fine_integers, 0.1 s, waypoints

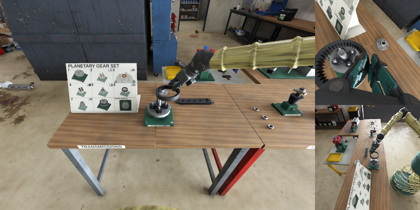R 784 59 1052, 38 49 -78, 80 -60 1, 14. Base. Camera 134 17 1448, 75 16 -64, 20 -98 0
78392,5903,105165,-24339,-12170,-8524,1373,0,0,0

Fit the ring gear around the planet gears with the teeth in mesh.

78353,11002,101665,-23263,-13174,-8405,0,29,1,0
